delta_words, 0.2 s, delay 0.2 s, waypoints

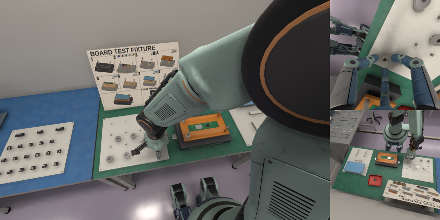R -32 595 209, 0 100 0, -17 0 99, 34, tips 0 -25 146, 22 12 146, -21 12 146. Base. Head -10 56. Camera 643, 0 83 56, 100 0 0

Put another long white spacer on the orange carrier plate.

R down 16 open 1t500499500i500500500m499501500 B499500500
